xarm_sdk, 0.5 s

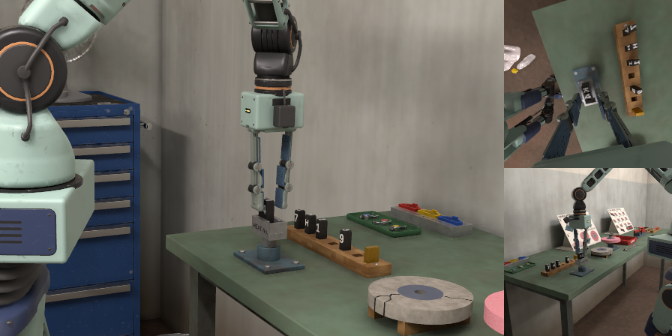R 381 335 969, 0 -1 -100, 91 42 0, 34. Base. Camera 257 -1061 1287, 6 98 -19, 100 -6 3
arm.set_servo_cartesian([380.9, 335.0, 969.5, -179.8, 0.4, 115.0])
arm.set_gripper_position(211)
base.move(0.0, 0.0, 0.0)

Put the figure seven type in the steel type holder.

arm.set_servo_cartesian([400.1, 373.6, 1000.6, -179.8, 0.4, 115.0])
